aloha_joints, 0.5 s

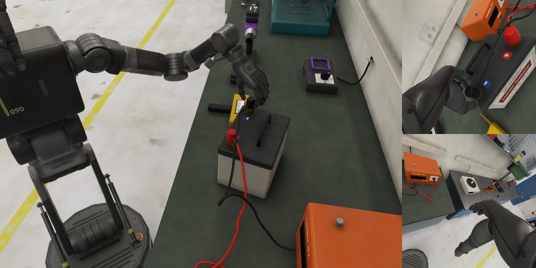R joints 138 6 -72 70 -86 112 -114, 368 27 1481, 0 0 -100, 100 0 0, 96, tips 15 -12 123, 21 106 124, 4 106 125, -13 107 122, -28 104 102. L joints -10 60 51 103 55 -92 -6, 323 631 1105, -2 15 -99, -97 -24 -2, 42, tips 15 -18 124, 21 -75 125, 3 -75 126, -13 -69 121, -28 -73 110. Torso joints 378. Camera 960 50 1731, -63 38 -68, 53 85 -1
[-0.167, 1.048, 0.886, 1.802, 0.962, -1.611, -0.099, 0.44, 0.015, -0.018, 0.124, 0.021, -0.075, 0.125, 0.003, -0.075, 0.126, -0.013, -0.069, 0.121, -0.028, -0.073, 0.110, 2.404, 0.112, -1.250, 1.220, -1.503, 1.950, -1.987, 1.00, 0.015, -0.012, 0.123, 0.021, 0.106, 0.124, 0.004, 0.106, 0.125, -0.013, 0.107, 0.122, -0.028, 0.104, 0.102, 0.378]

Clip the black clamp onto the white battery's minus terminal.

[-0.086, 1.207, 0.967, 1.778, 1.066, -1.790, -0.064, 0.58, 0.015, -0.011, 0.124, 0.021, -0.082, 0.125, 0.004, -0.082, 0.125, -0.013, -0.083, 0.121, -0.027, -0.085, 0.109, 2.404, 0.112, -1.249, 1.220, -1.503, 1.950, -1.986, 1.00, 0.015, -0.012, 0.123, 0.021, 0.106, 0.124, 0.004, 0.106, 0.125, -0.013, 0.107, 0.122, -0.028, 0.104, 0.102, 0.378]
